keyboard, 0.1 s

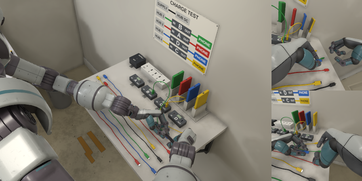R 182 1000 625, -30 86 40, 80 0 60, 10, tips 24 37 133, 26 80 135, 9 55 92. L 136 1035 684, 50 53 -69, -81 -1 -59, 0, tips 26 -45 154, 24 -72 155, 9 -54 83. Base. Camera 1882, 0 73 69, 100 0 0

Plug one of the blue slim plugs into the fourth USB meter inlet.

L> d1 r7 w2 i2 j1
